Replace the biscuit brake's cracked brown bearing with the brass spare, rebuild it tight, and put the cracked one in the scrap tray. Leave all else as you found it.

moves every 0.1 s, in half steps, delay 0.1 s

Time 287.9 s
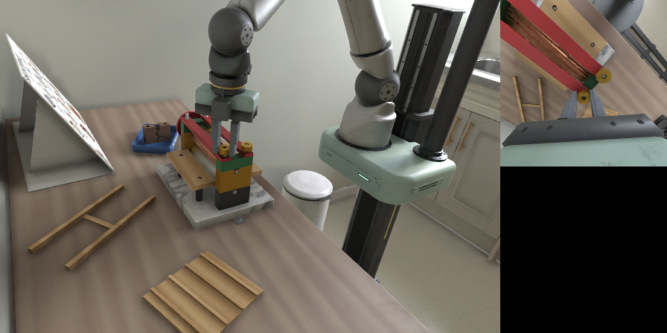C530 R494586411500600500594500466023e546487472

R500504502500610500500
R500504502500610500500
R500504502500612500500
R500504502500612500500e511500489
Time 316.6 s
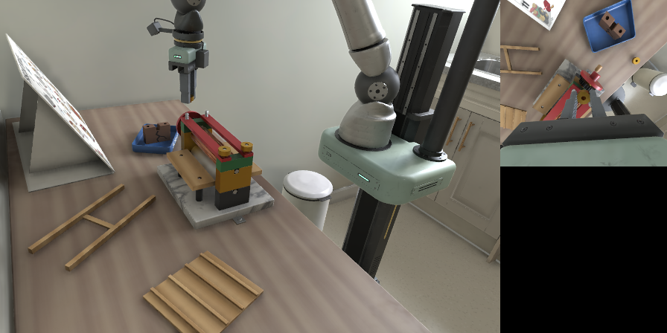C530 R468578458500600500520500598023e543486497

R499518478500484500500
R499514492
R500508498500500500500
hold
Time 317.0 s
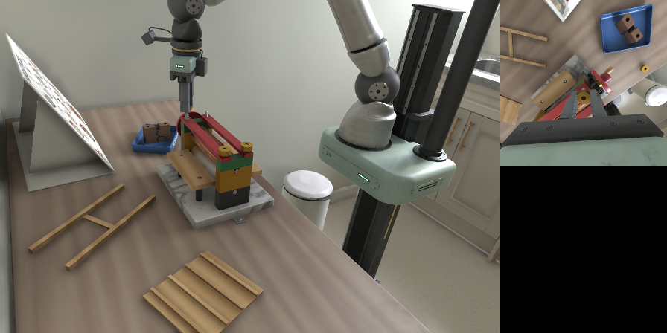C530 R468582454500600500509500600023e540488496

hold
R500510500
R500520500
R500520500
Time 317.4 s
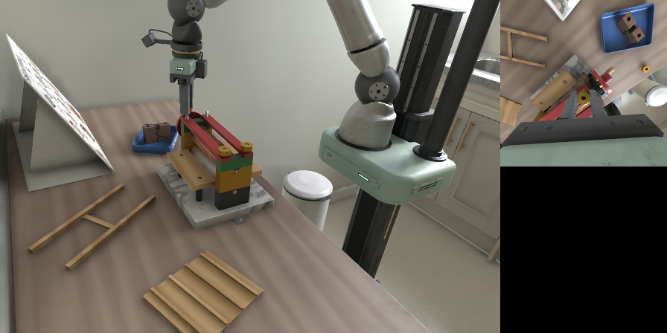C530 R468584453500600500509500600023e539488496

R500516502500506500500
R500508502500544500500
R500504500500584500500
R500504500500602500500
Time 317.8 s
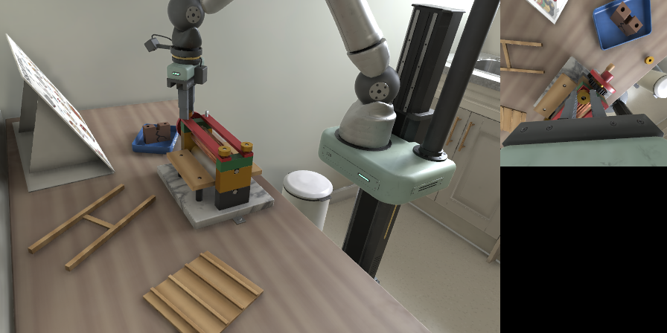C530 R468586454500600500532500595023e539489495

R500504500500606500500
R500504500500606500500
R500504500500604500500
R500504500500606500500
